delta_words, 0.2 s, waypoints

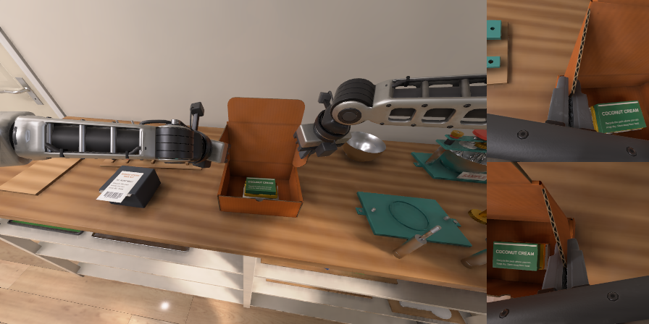R 175 315 384, -8 90 42, 98 0 18, 2. L -67 317 401, 26 64 72, 94 1 -34, 2. Base. Head 0 42. Camera 482, 0 67 74, 100 0 0

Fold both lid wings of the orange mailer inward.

R left 12 near 2 cw 14 close 2 L right 13 down 2 near 3 ccw 13 close 1 B500500500
